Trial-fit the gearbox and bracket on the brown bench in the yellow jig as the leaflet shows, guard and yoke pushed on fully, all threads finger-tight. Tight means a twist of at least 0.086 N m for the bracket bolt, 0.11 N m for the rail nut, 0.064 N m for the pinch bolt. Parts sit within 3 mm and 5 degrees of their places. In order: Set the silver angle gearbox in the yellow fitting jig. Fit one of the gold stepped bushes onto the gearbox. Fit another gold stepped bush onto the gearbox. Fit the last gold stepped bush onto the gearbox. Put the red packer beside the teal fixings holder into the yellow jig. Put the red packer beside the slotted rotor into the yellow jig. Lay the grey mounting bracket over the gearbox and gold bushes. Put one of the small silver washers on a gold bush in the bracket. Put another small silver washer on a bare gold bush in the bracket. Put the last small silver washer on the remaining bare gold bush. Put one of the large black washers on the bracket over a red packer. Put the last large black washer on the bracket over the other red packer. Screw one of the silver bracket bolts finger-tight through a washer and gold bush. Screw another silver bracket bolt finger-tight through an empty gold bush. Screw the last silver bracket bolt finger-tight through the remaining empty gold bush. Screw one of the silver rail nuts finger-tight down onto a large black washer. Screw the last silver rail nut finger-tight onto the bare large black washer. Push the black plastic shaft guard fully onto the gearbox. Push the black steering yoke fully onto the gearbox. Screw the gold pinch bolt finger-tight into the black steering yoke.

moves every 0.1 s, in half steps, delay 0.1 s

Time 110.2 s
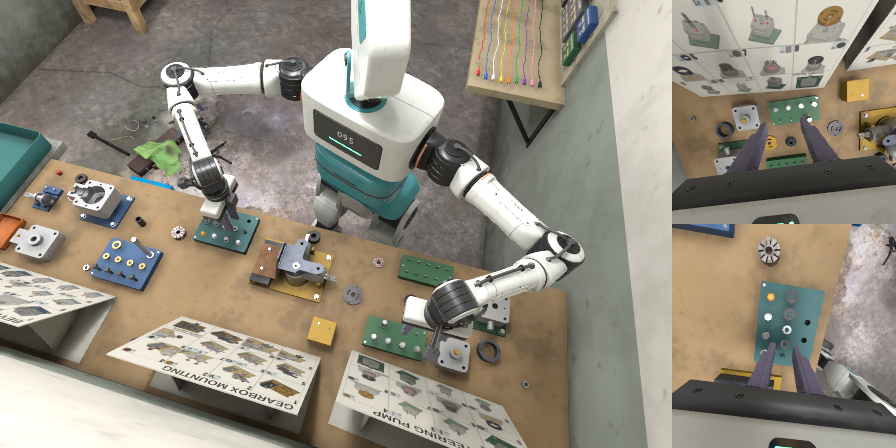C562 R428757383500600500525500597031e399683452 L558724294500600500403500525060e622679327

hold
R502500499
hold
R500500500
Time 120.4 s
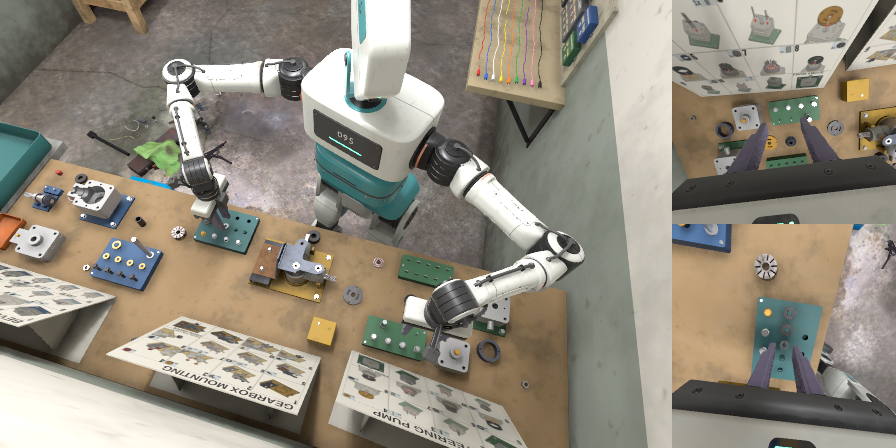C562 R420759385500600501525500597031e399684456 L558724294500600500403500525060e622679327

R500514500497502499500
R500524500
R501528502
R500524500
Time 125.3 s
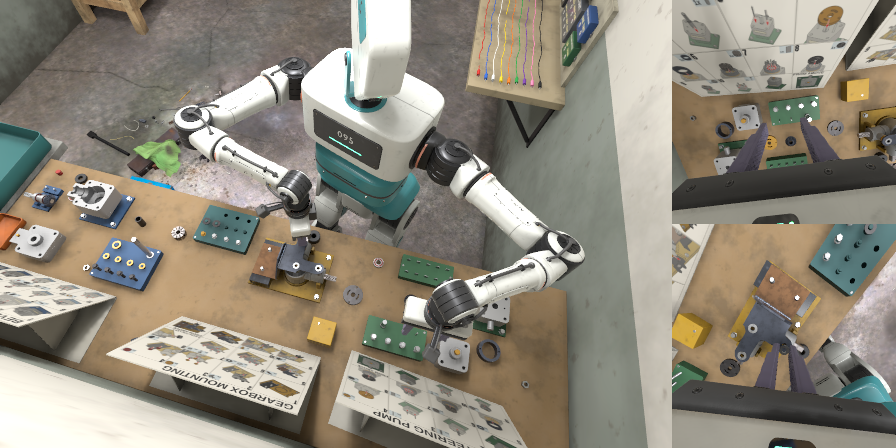C562 R483744364500600500482500598018e420676405 L558724295500600500403500525060e622679327

R502526499
R500516500
hold
R500502500
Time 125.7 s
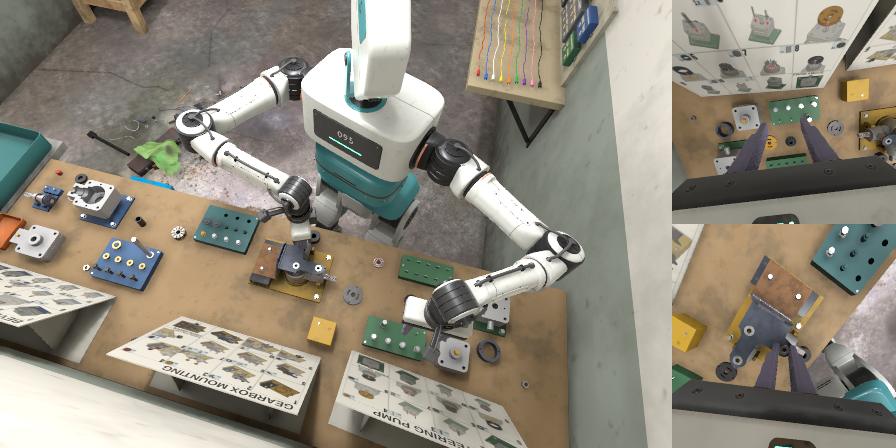C562 R483749364500600500482500598018e420679405 L558724294500600500403500525060e622679327

hold
hold
R500500500500500500510
hold
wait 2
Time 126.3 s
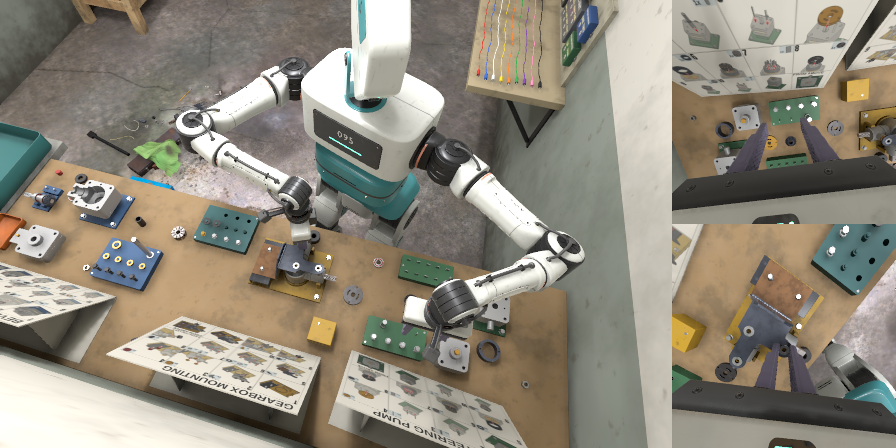C562 R483750364500600500482500598025e420679405 L558724295500600500403500525060e622679327

hold
hold
R500486500
R498470501
R490458504500502500500
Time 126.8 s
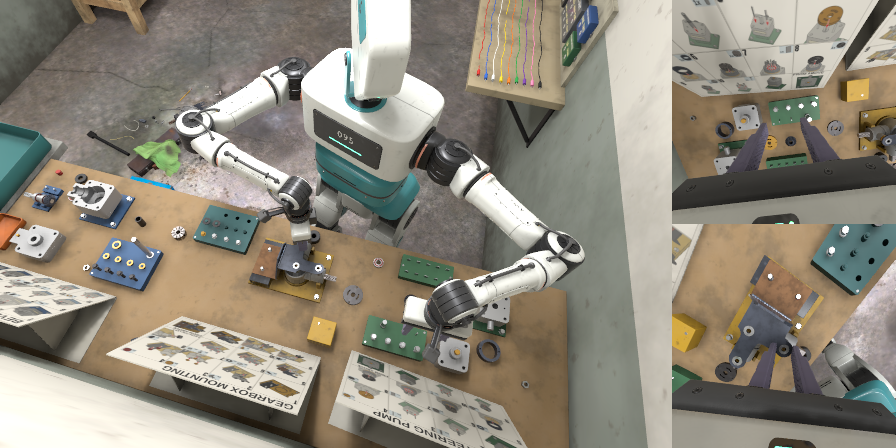C562 R483749364500600500482500598028e420679405 L558724294500600500403500525060e622679327

R477454508500504500509e483468522
R449468516500510500500
R423486525500514500500
R406498531500516500500
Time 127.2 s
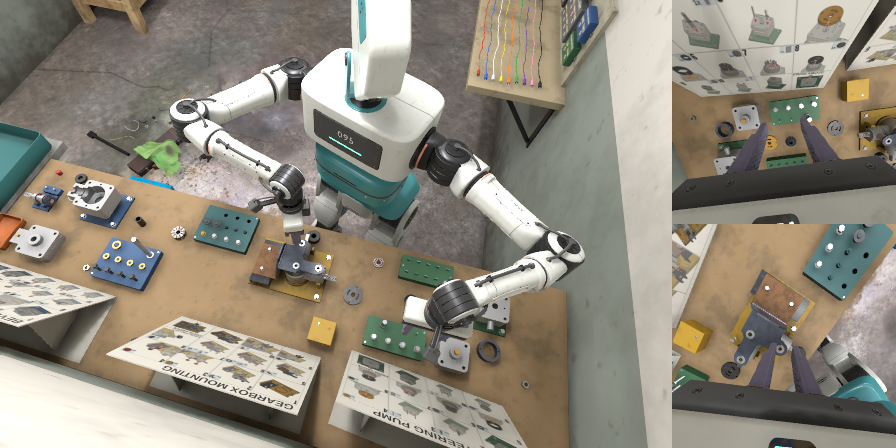C562 R478740366500600499486501599028e416673410 L558724294500600500403500525060e622679327

R398500534500518500500
R397500535502518499500
R397500535503518501500
R395502536501520502500
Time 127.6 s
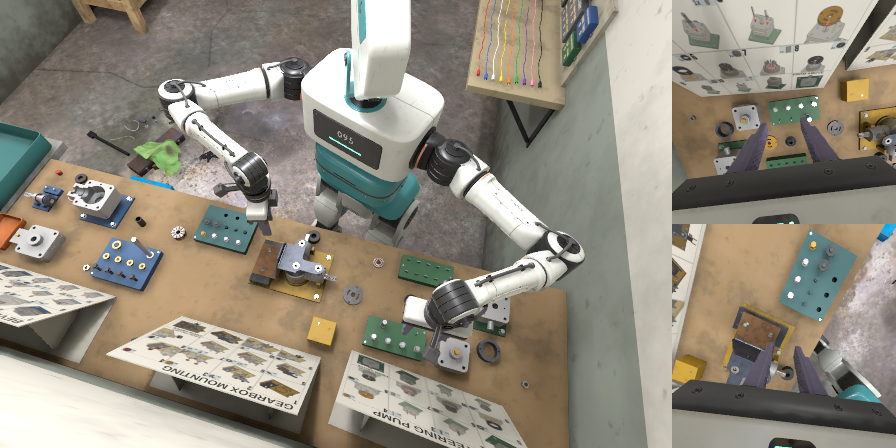C562 R456740373501600499499501600037e405675429 L558724295500600500403500525060e622679327

R394502534501520502500e477500588
R394500534501518502500
R397500532500518500500
R403508530500518500500
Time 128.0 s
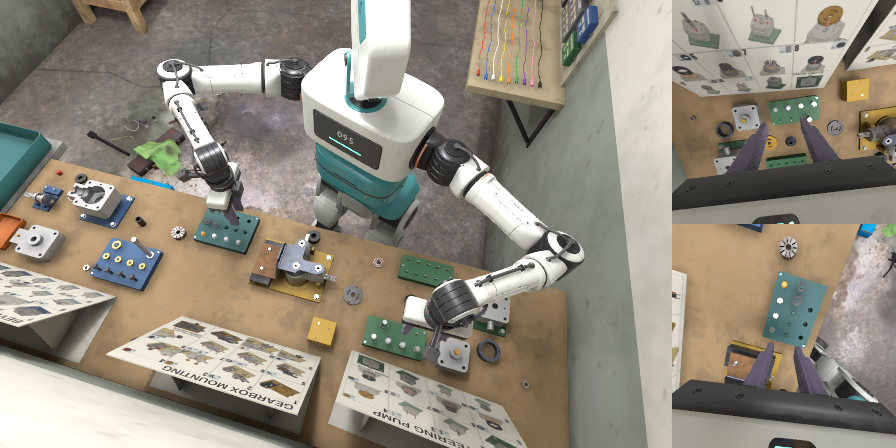C562 R433740380501600500513500599037e400676448 L558724295500600500403500525060e622679327

R411518528501516502500
R437536521501510502500
R465552512501506502500
R486560504
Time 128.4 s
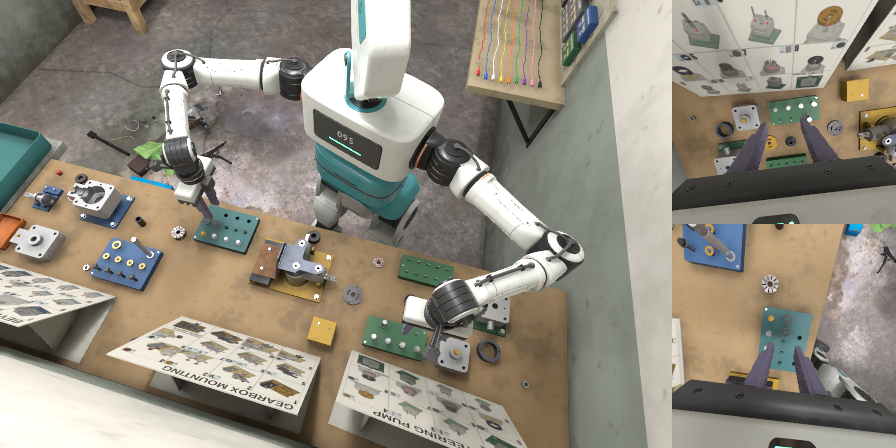C562 R415744386501600500524500597037e399680460 L558724295500600500403500525060e622679327

R496560500
R500550500
R500536500e499502498
R501520497
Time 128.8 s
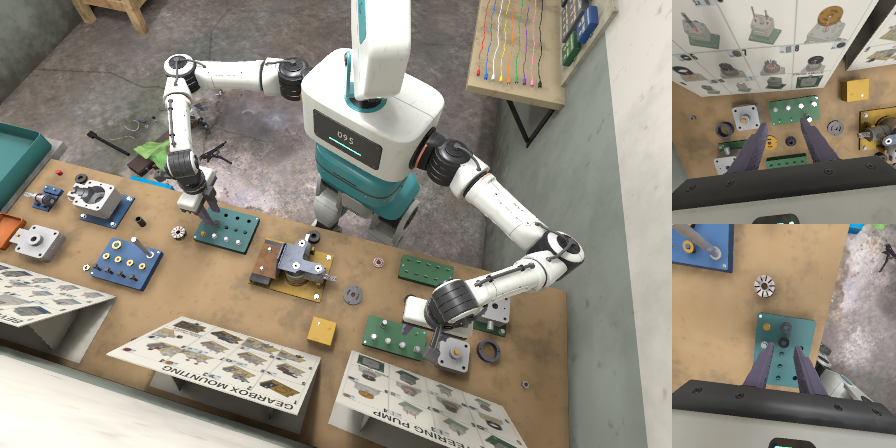C562 R413757387501600500525500597037e399684461 L558724294500600500403500525060e622679327

R501508497
R500504500
hold
hold
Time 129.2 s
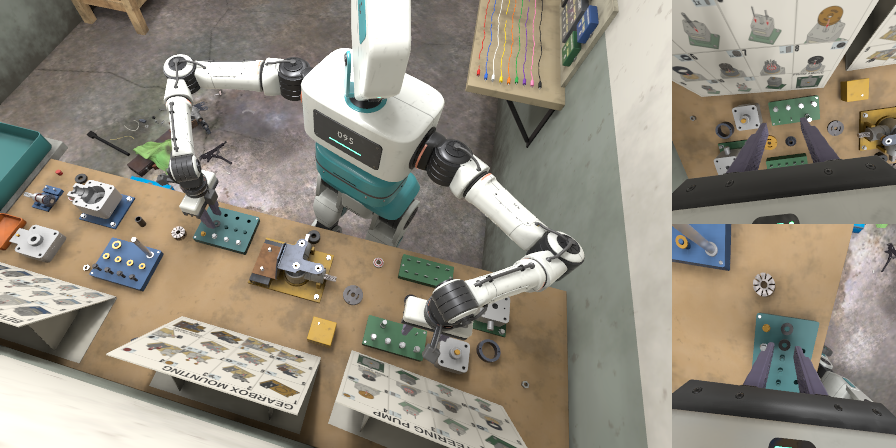C562 R413759387500600500525500597037e399684460 L558724294500600500403500525060e622679327

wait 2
R501506502
R501514502
R500522500
R499526498
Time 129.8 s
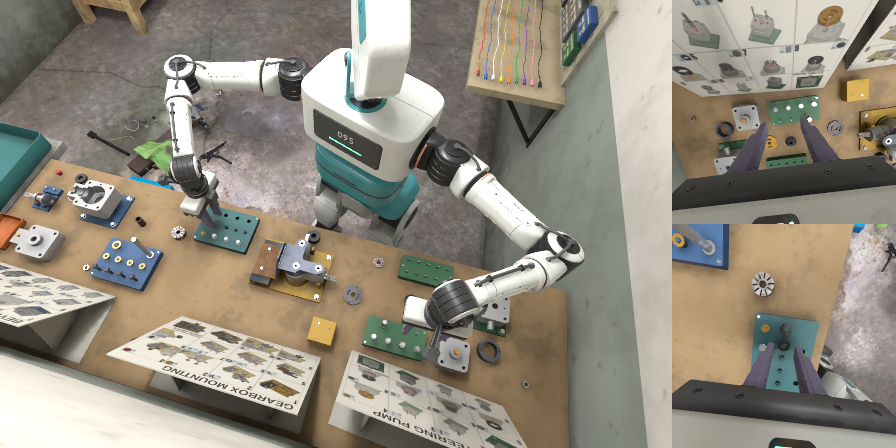C562 R413761387500600500525500597037e399684460 L558724295500600500403500525060e622679327

R500524500
R501518502
R500508500
hold
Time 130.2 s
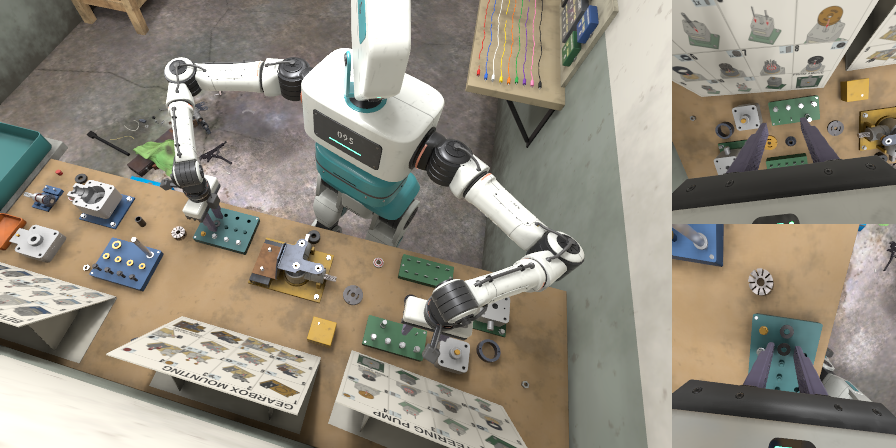C562 R413766387500600500525500597037e399686460 L558724295500600500403500525060e622679327

R500500500498500501484
hold
hold
hold
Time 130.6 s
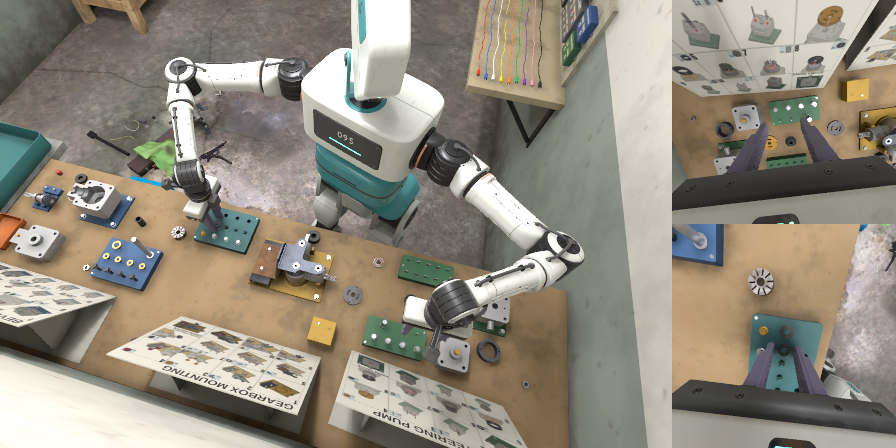C562 R413766387500600499525501597037e399686460 L558724295500600500403500525060e622679327

hold
hold
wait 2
R500488500
R500472500
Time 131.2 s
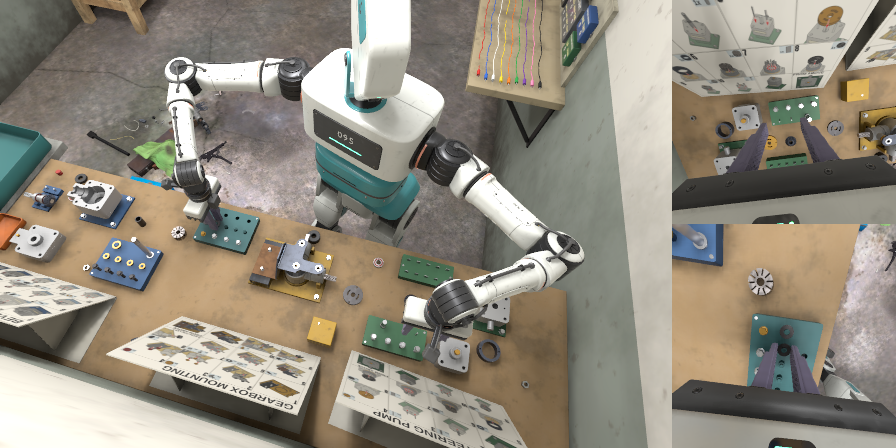C562 R413766387500600499525501597023e399686460 L558724295500600500403500525060e622679327

R500446500
R499424498
R504412495
R512410490
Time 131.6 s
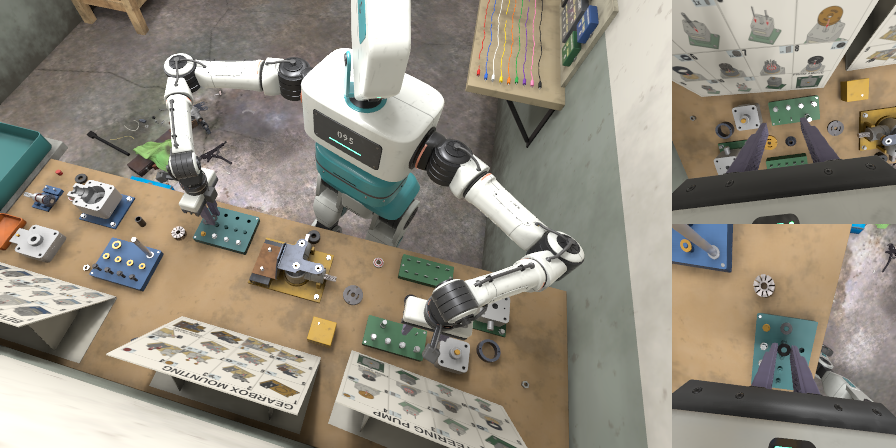C562 R413755387500600499525501597023e399683461 L558724295500600500403500525060e622679327

R532432472
R548458453e503478437
R565482438e507482417
R574494430e513486409
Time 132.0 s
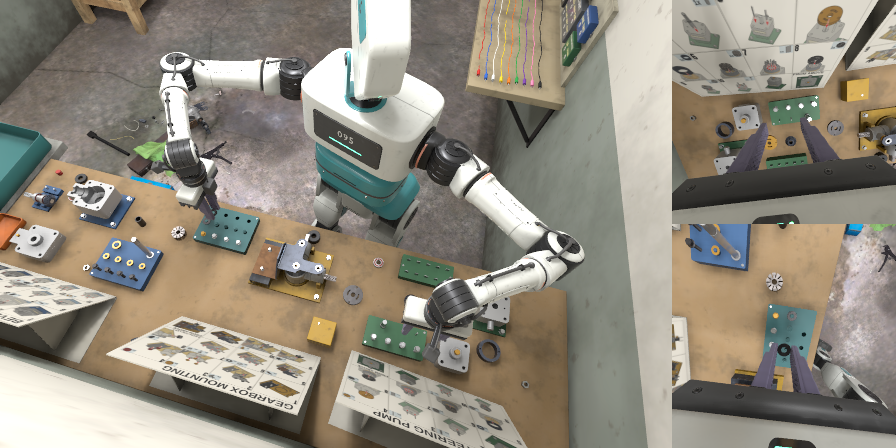C562 R419740381500600499525501597023e399678454 L558724295500600500403500525060e622679327

R577502428e520494404
R576500426500500500500e528494402
R576500426e535492405
R576500429
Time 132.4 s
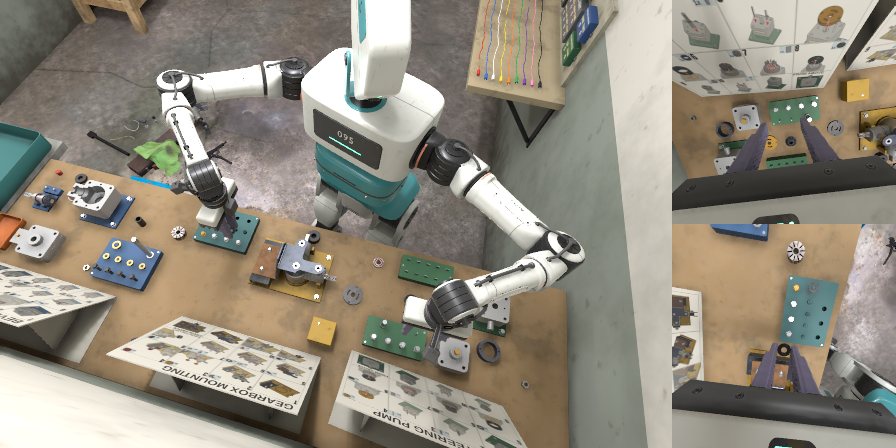C562 R435740365500600500525500597023e403676433 L558724295500600500403500525060e622679327

R572504431
R565512438
R546530457
R526544474
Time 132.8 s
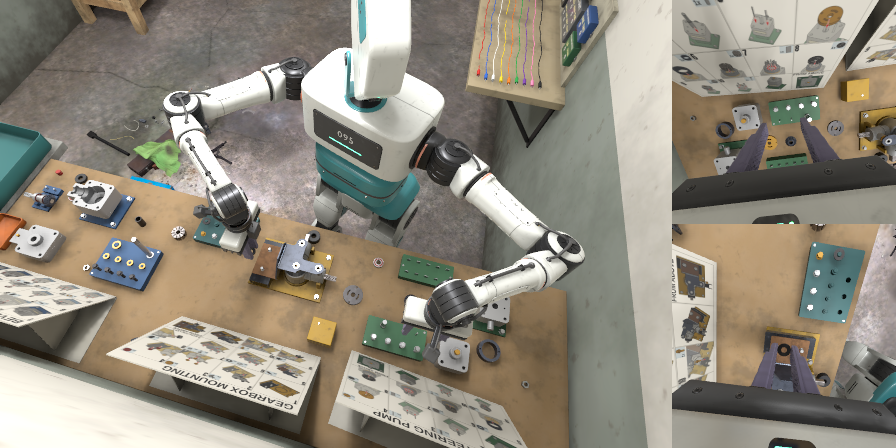C562 R451741351500600500525500597023e413675415 L558724294500600500403500525060e622679327

R510542489
R504532495
R500520500
R500510500
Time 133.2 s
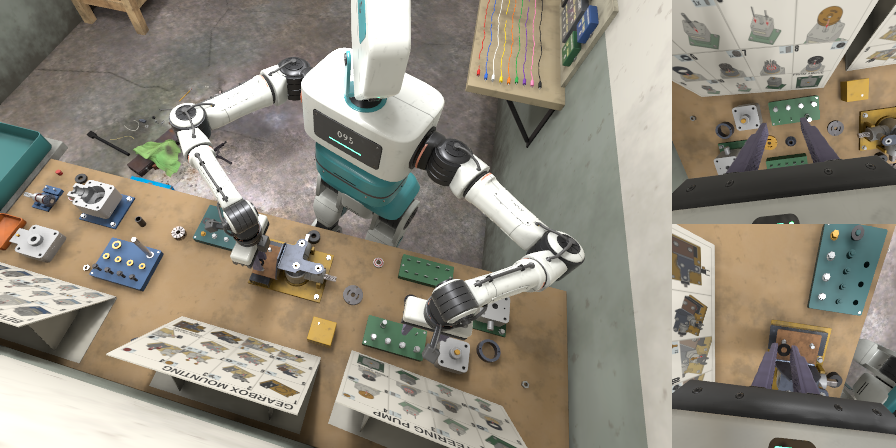C562 R455749347500600500525500597023e415680411 L558724295500600500403500525060e622679327

R498504501
hold
hold
hold
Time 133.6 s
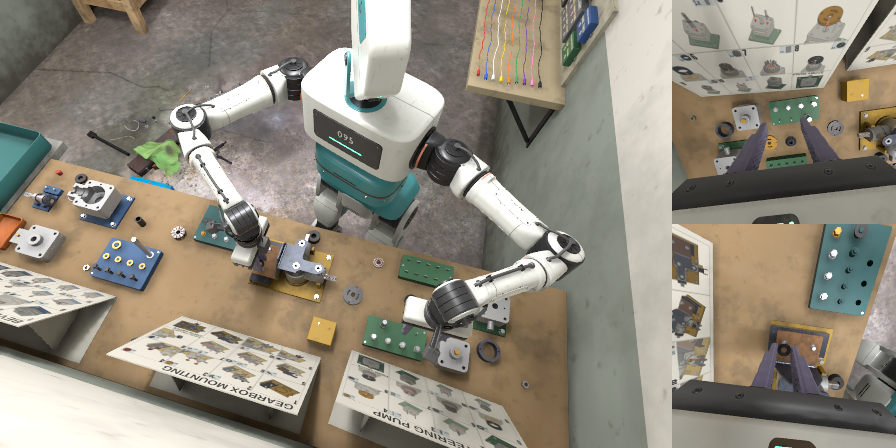C562 R454750347500600500525500597023e415681411 L558724295500600500403500525060e622679327

hold
R500510500
R500522500
R500530500
R502530499e502508496
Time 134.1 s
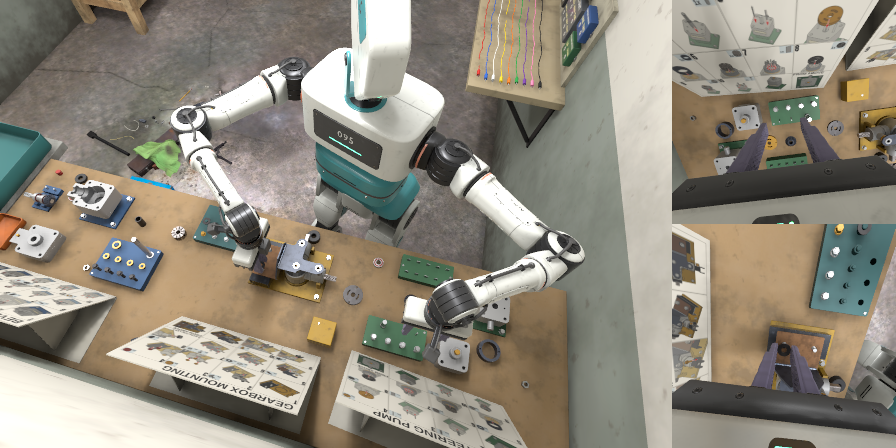C562 R454754347500600500525500597023e415682411 L558724295500600500403500525060e622679327

R503526501
R500520500
R500516500
R500512500
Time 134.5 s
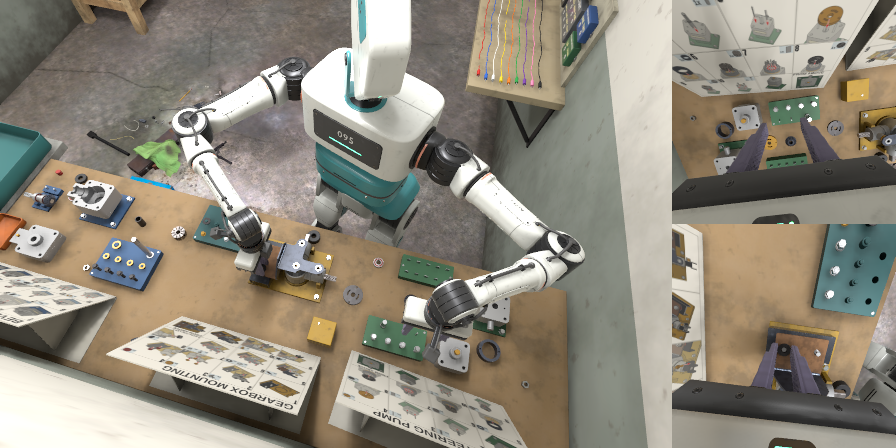C562 R455759347500600500525500597024e415684411 L558724295500600500403500525060e622679327

R500506500
hold
hold
R500500500500500500511
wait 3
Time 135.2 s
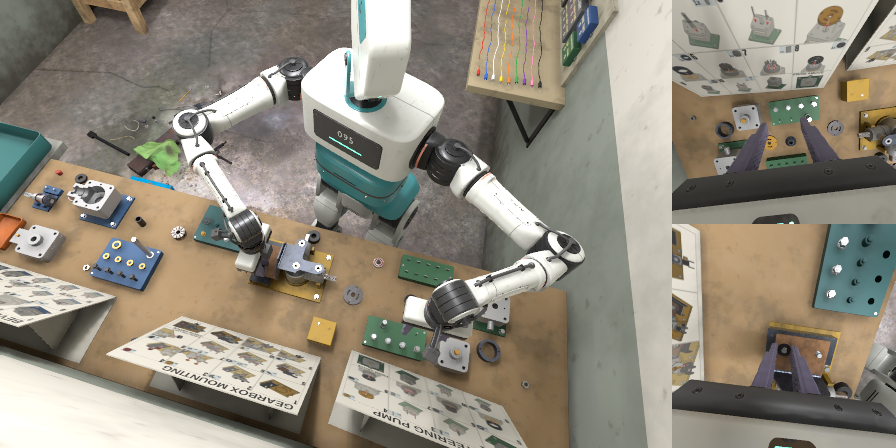C562 R455760347500600500525501597023e415685411 L558724295500600500403500525060e622679327

hold
hold
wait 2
R500488500
R500472500
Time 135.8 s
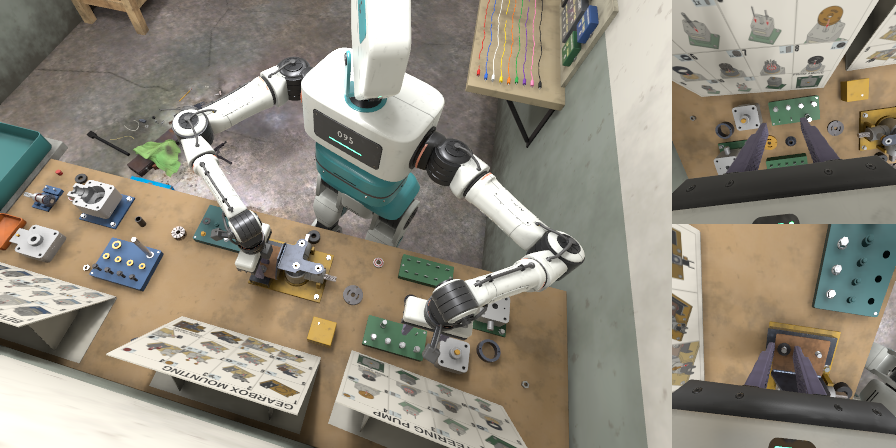C562 R455760347500600500525501597034e415685411 L558724295500600500403500525060e622679327

R498444501
R495424503
R484424515
R468436528502500499503e480468532
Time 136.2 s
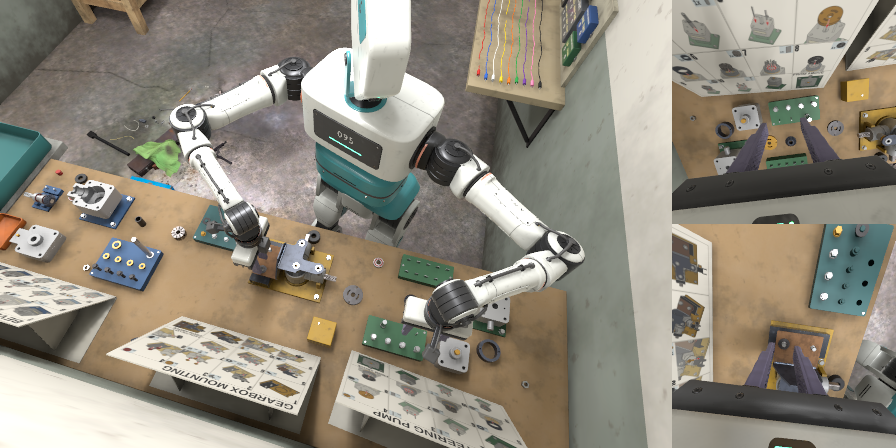C562 R454749347500600499525501597034e415680412 L558724294500600500403500525060e622679327

R445462544e465476557
R427484560
R419498570
R418498568
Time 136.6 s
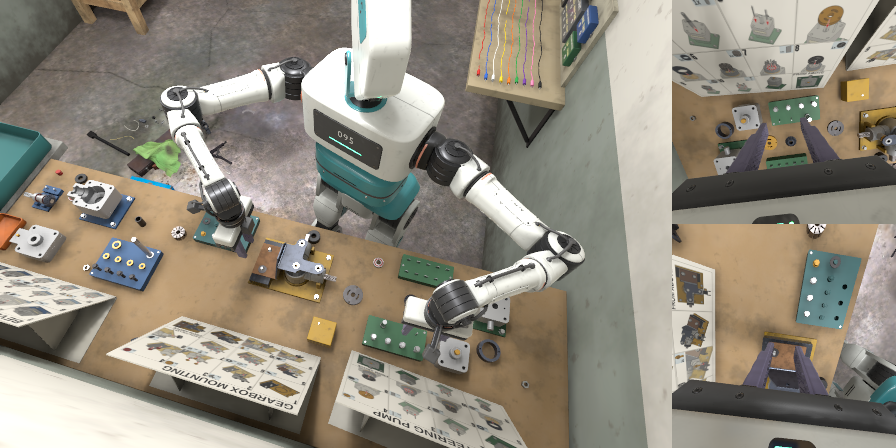C562 R443740357500600500525500597037e408675423 L558724294500600500403500525060e622679327

R418500568
R416502570
R416502570e483500589
R418502568
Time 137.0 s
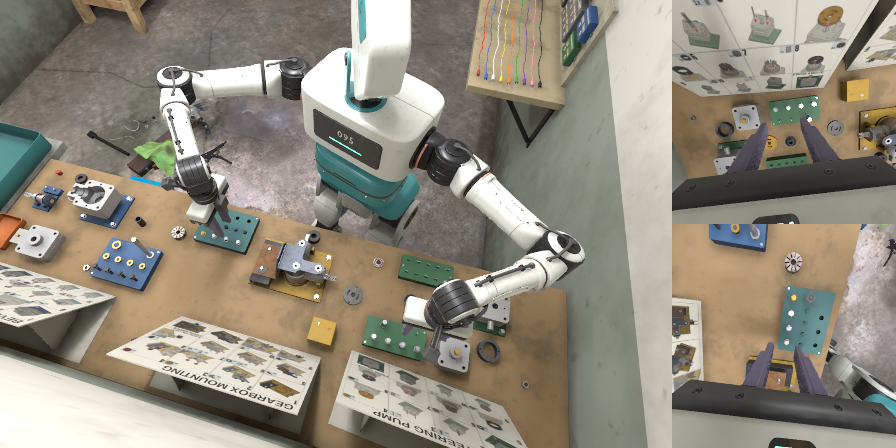C562 R425740372500600499525500597037e401677443 L558724294500600500403500525060e622679327

R423508565
R432518557
R450536541
R472552523
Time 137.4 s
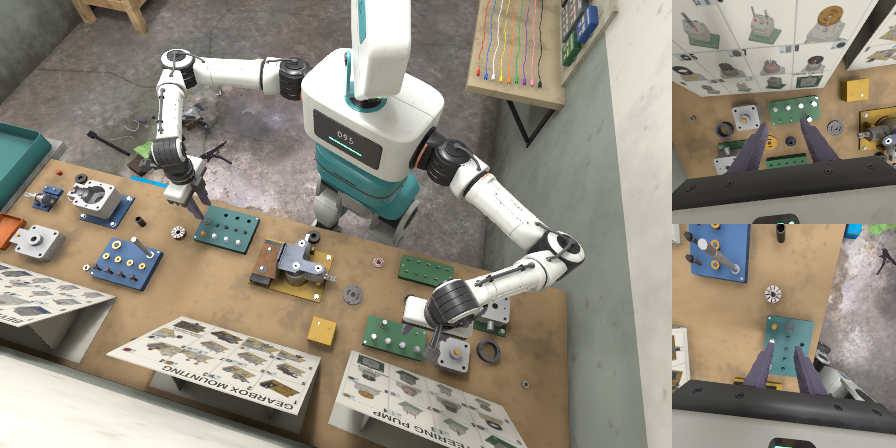C562 R408742386501600500525500597037e399679461 L558724295500600500403500525060e622679327

R489560509
R497560502
R498548501
R500534500
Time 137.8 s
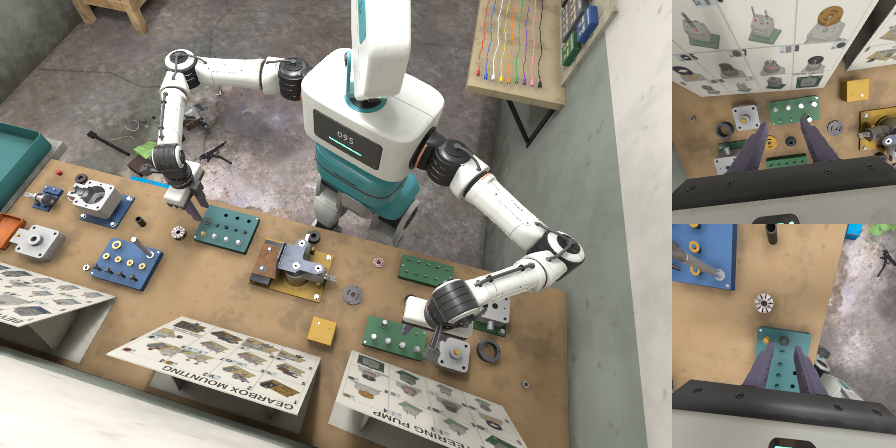C562 R404754389500600500525500597037e399683464 L558724294500600500403500525060e622679327

R501520497
R502510499
R500504500
hold
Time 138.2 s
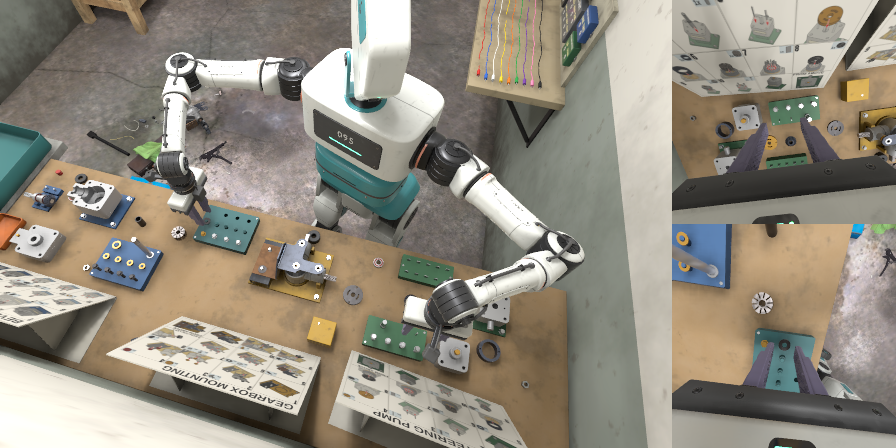C562 R404759389500600500525500597037e399685463 L558724294500600500403500525060e622679327

hold
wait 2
R500506500
R500514500
R500524500e500500496
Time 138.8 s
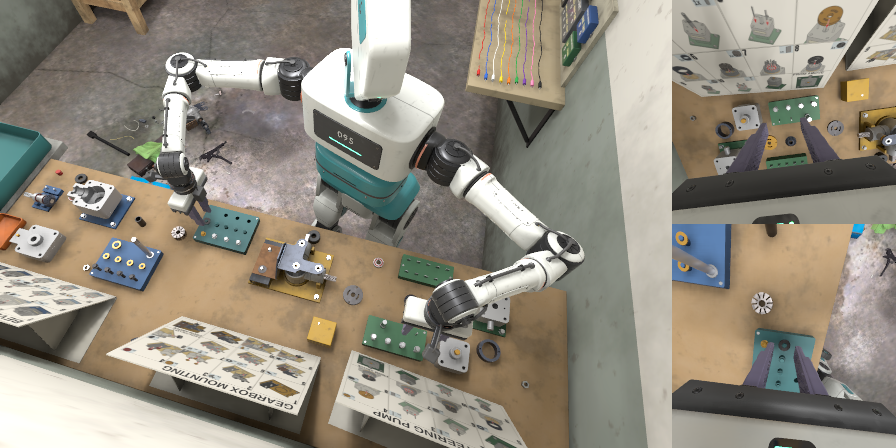C562 R404760389500600500525500597037e399685464 L558724295500600500403500525060e622679327

R501528502
R500522500
R500516500
R500508500
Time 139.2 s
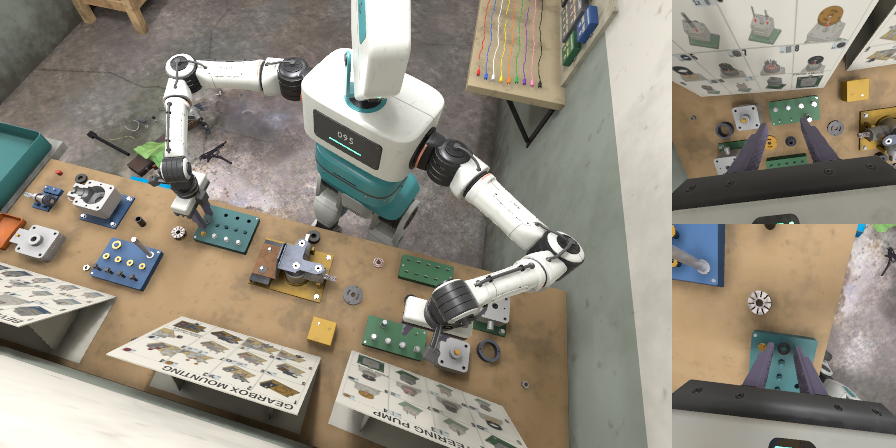C562 R404765389500600500525500597037e399686463 L558724295500600500403500525060e622679327

hold
hold
R500500500500500500484
hold
hold
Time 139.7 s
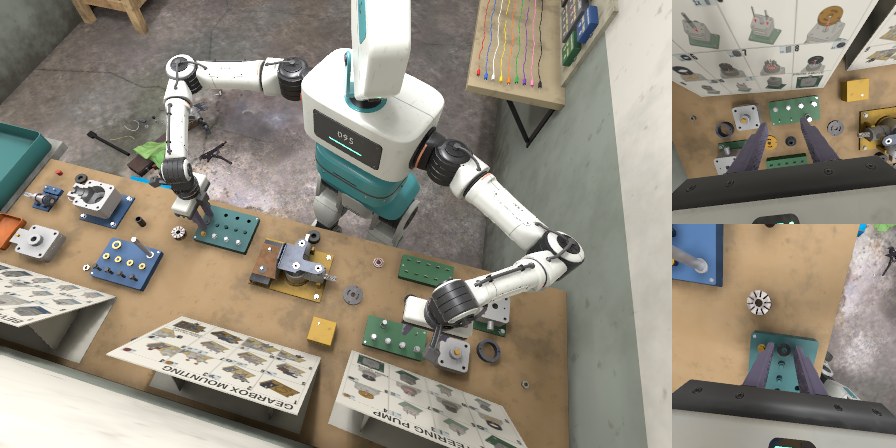C562 R404766389500600500525500597037e399686463 L558724295500600500403500525060e622679327

hold
hold
hold
R500488500
R500470500
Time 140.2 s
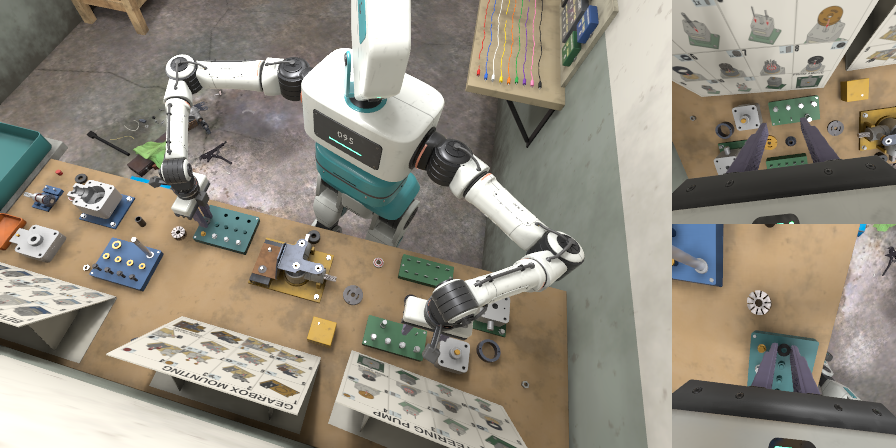C562 R404766389500600500525500597023e399686463 L558724295500600500403500525060e622679327

R500444500
R502422499
R508410497
R516412492500498500500
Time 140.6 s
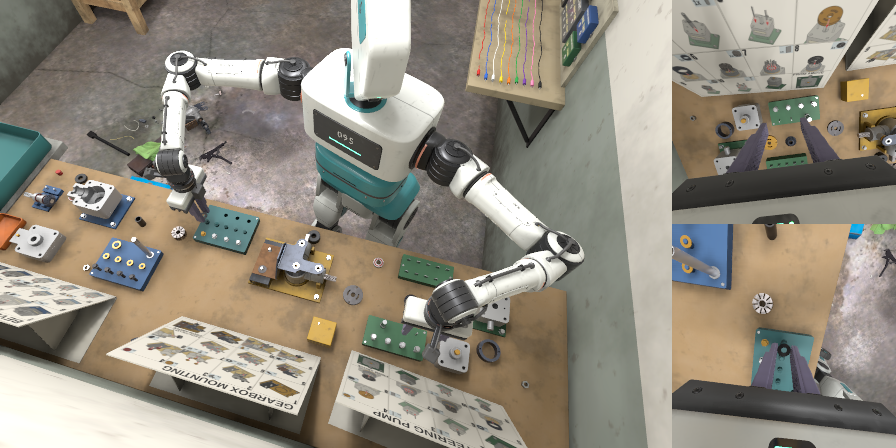C562 R405755389500600500525500597023e399683464 L558724295500600500403500525060e622679327

R539434480500496500500e499472477
R565460468502494499500
R583484459502494499500
R593496453500492500500
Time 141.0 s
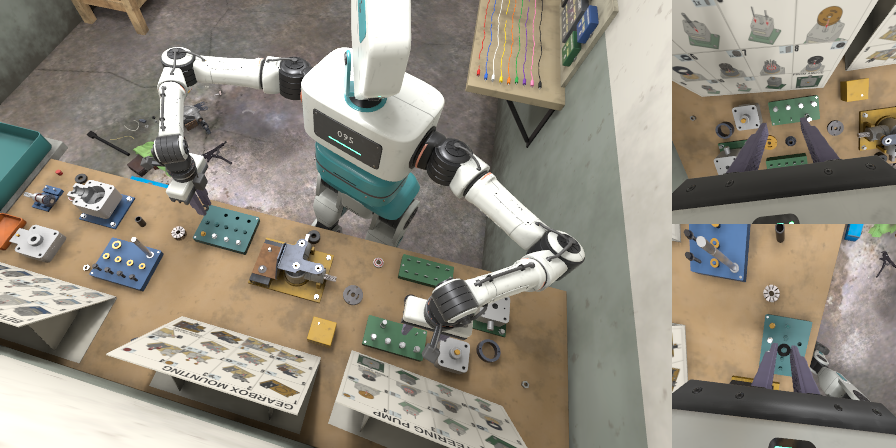C562 R413740385500600500523500597023e399678459 L558724295500600500403500525060e622679327

R598500452500492500500
R598500452500492500500e514490418
R598500452499492498500e520490416
R598500452499492498500e524492418
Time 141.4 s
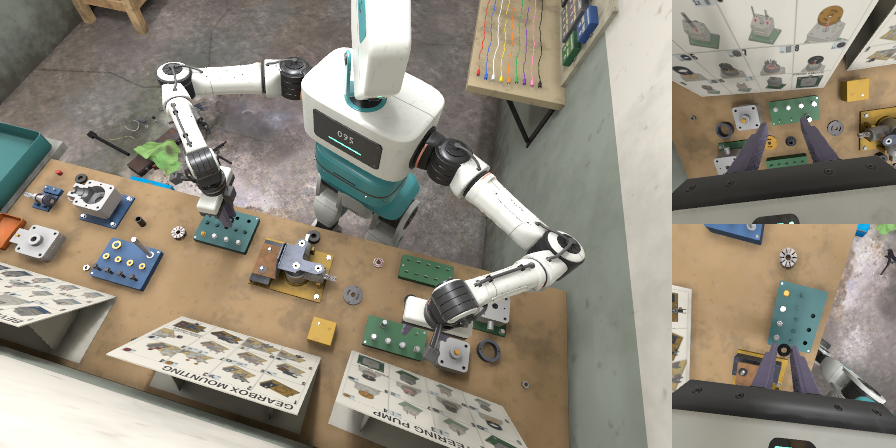C562 R434739375499600500517500599023e401676442 L558724295500600500403500525060e622679327

R592504454499492498500e532494416
R583510459500492500500
R560528472499494498500
R534544483
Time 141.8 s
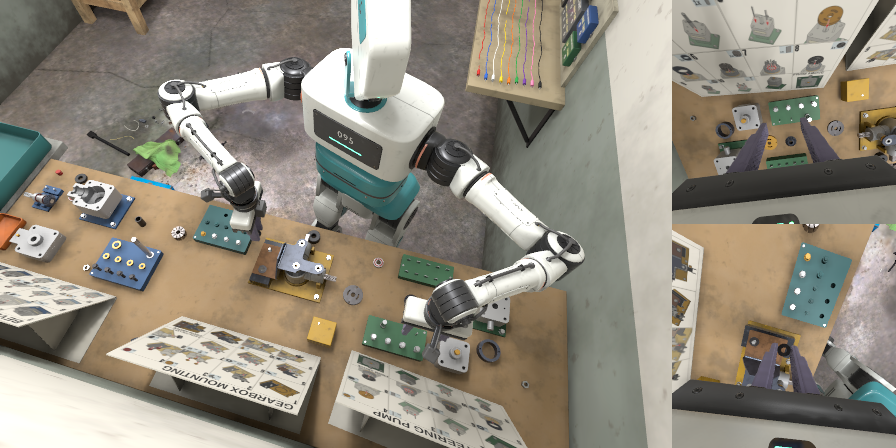C562 R454740365499600501511500599023e408675424 L558724294500600500403500525060e622679327

R515544493499498498500
R503534498
R500520500
R500510500
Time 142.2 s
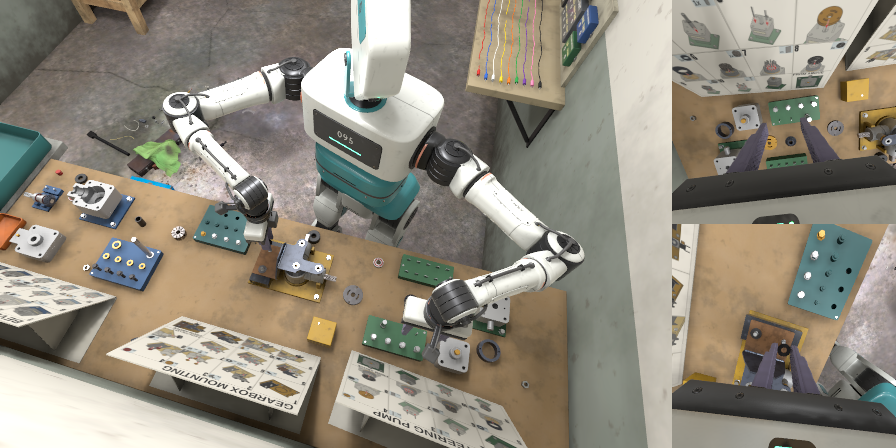C562 R459749363500600500509500600023e409679419 L558724295500600500403500525060e622679327

R500504500
hold
hold
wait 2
R500510500
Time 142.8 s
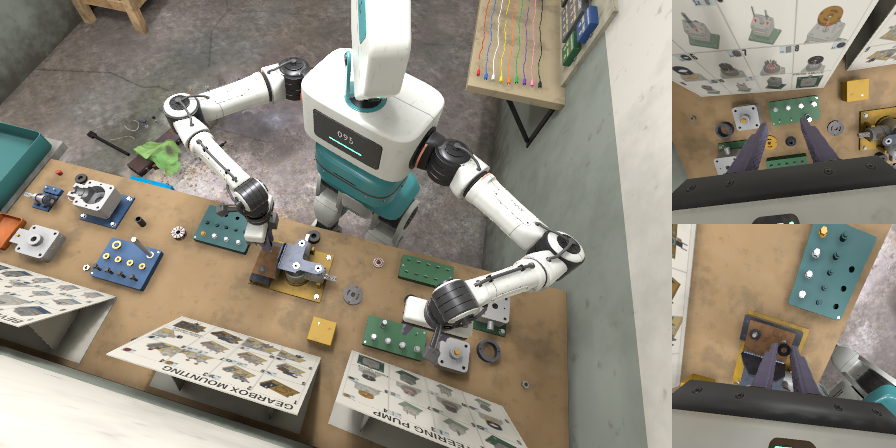C562 R459750363500600500509500600023e409680420 L558724295500600500403500525060e622679327

R500522500
R500530500
R499532498
R499526498
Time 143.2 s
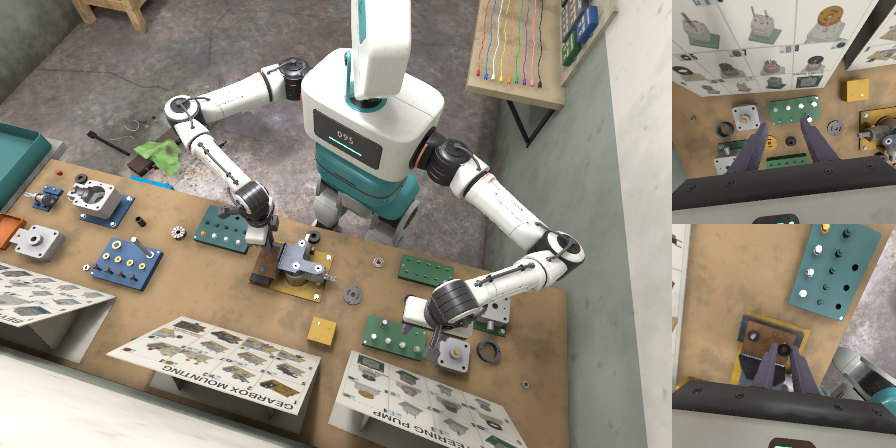C562 R459754363500600500509500600023e409682419 L558724295500600500403500525060e622679327

R498518501
R500514500
R500512500
R500508500
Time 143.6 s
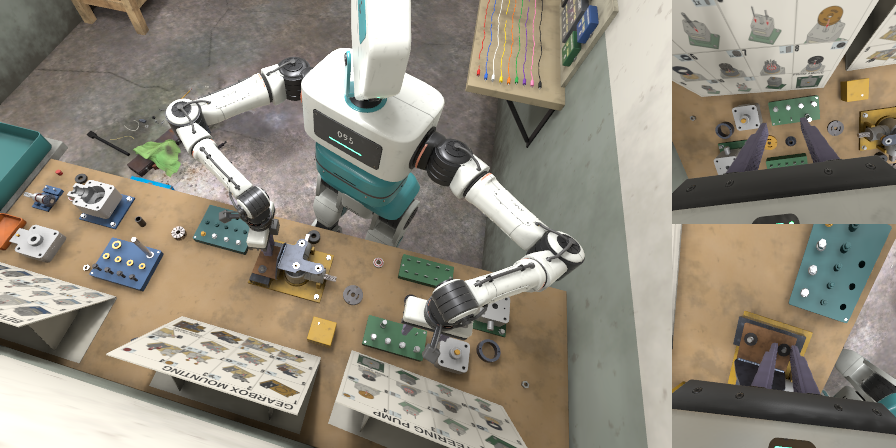C562 R458759363500600500509500600023e409685419 L558724295500600500403500525060e622679327

hold
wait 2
R500500500500500500511
hold
hold
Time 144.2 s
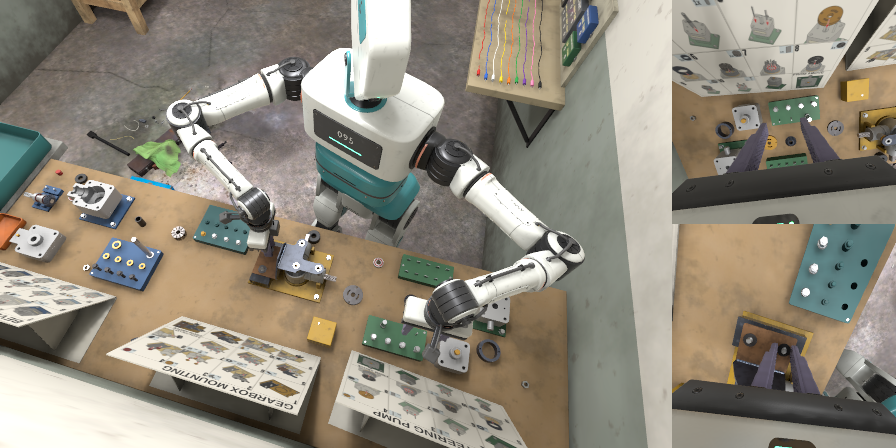C562 R458760363500600500509500600023e409685419 L558724295500600500403500525060e622679327

hold
hold
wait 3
R500486500
R500468500
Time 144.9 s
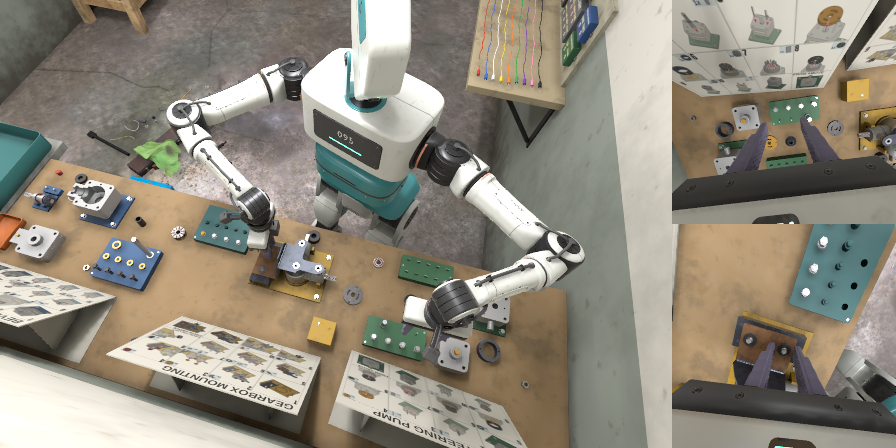C562 R458760363500600500509500600034e409685419 L558724295500600500403500525060e622679327

R500442500e500464500 Le500502500
R498422501500496500500
R490424504500482500500
R478438507500466500490
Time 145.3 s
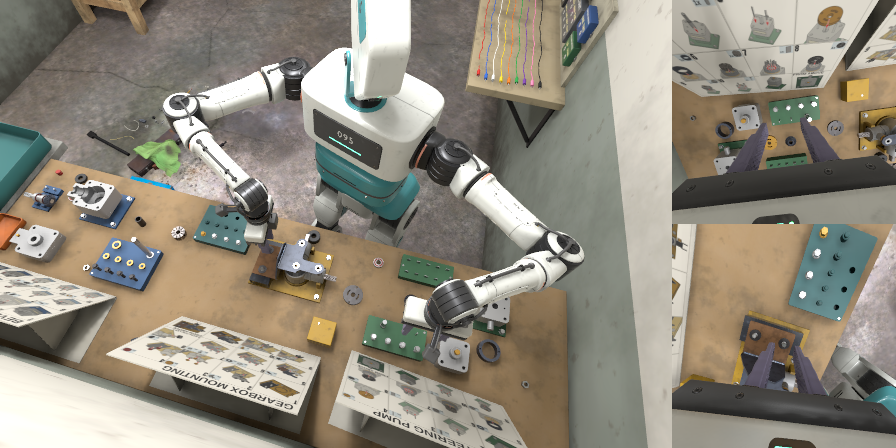C562 R458748363500600500508500600034e409679420 L558724294500600500403500525060e622679327

R463464512501444502500
R450486515501424502500
R444498516500414500500
R441500519500410500500e481502545
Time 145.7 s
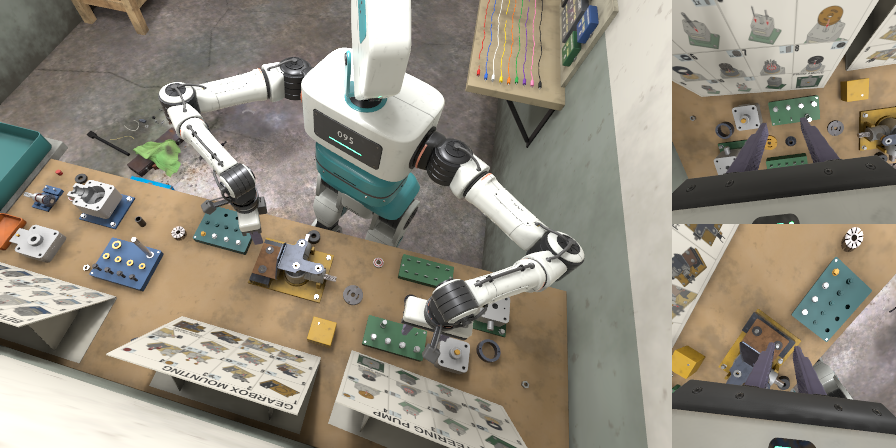C562 R451739365500600500468500595034e406676426 L558724295500600500403500525060e622680327

R439502520501408502500
R441500519501408502500
R442500517501408502500
R442500517501408502500
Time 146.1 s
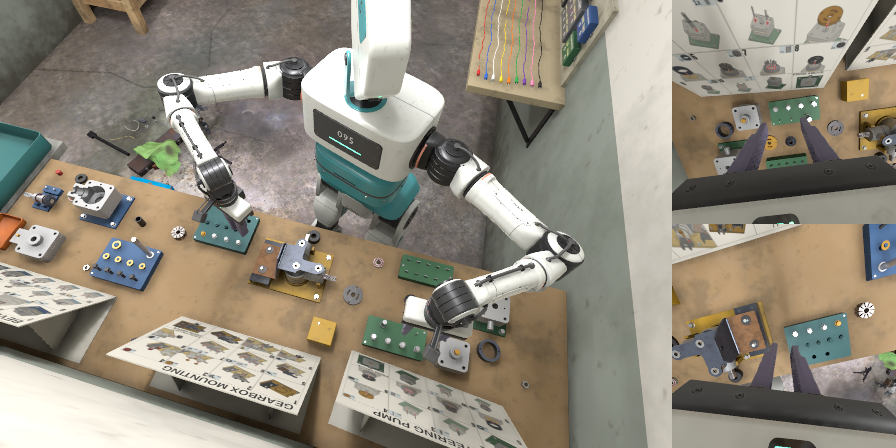C562 R438740369500600500416500554024e403677435 L558724295500600500403500525060e622680327

R444504516500414500500
R450510515500422500500e493502533
R463530512501440502500
R475548506499462503500
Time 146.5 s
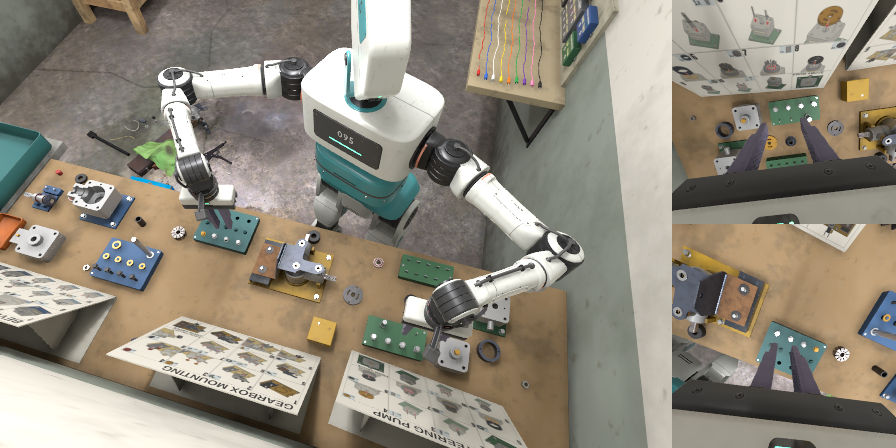C562 R426741373501600500400501492024e401679443 L558724295500600500403500525060e622680327

R488560503500480500500
R496560500
R498550501
R500536500
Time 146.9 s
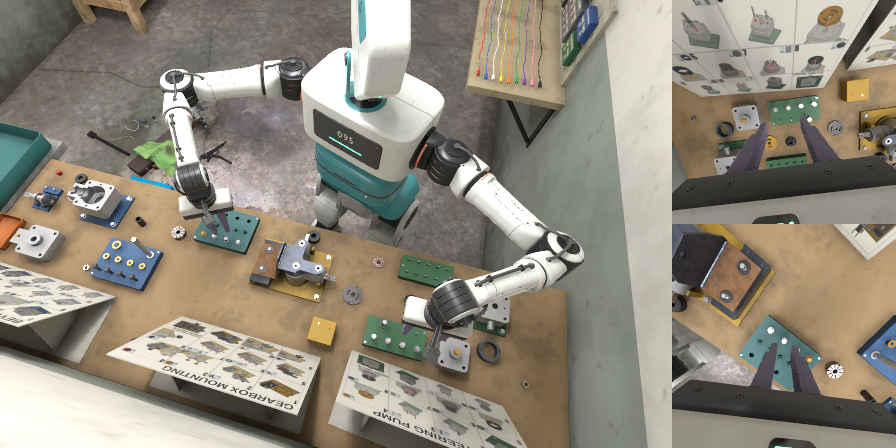C562 R422752374500600500404500474024e400684445 L558724295500600500403500525060e622680327

R502520499
R500510500
hold
R500502500
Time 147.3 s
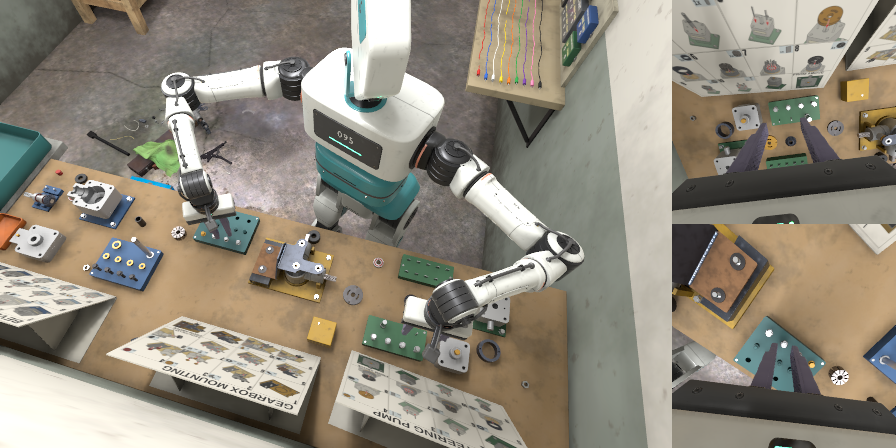C562 R422758374500600500403500474024e400686445 L558724294500600500403500525060e622680327

hold
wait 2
R500508500500498500500
R500518500500496500500
R500526500500496500500
